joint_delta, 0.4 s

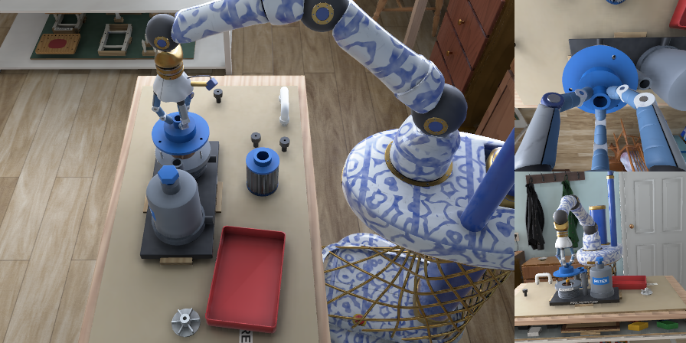R joints 7 48 20 63 -15 70 -60, 649 39 1017, 1 1 -100, 30 95 1, 24, tips 0 -20 146, 18 9 146, -16 10 146. Torso joints 582. Base. Camera 268 817 1874, 14 -60 -78, -97 -23 0

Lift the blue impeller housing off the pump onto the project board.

R560445503584510473459485t500518491i476487486m522486486 B500500500
